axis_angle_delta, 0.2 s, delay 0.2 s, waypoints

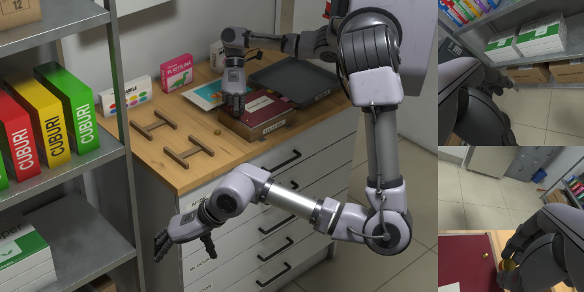R 383 -379 93, 0 -1 -100, -17 98 0, 14, tips 15 31 124, 22 60 125, 5 61 125, -12 43 56, -28 40 51. L 381 347 179, 0 0 -100, -100 0 0, 96, tips 15 12 123, 26 -105 124, 5 -106 125, -16 -106 122, -40 -102 103. Base. Camera 112 1356 1239, 15 -79 -59, -98 -19 0

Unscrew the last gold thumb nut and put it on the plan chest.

right position: 5.6 -0.5 0.1; rotation: 0.01 -0.01 -1.00 46.1; gripper: 0.0; thumb: 0.1 1.0 -0.3; index: -0.1 -0.5 -0.2; middle: 0.0 -0.6 -0.3; ring: 0.0 0.0 0.0; little: 0.0 -0.1 0.0
left position: 0.0 0.0 0.0; rotation: 0.84 0.52 0.14 0.1
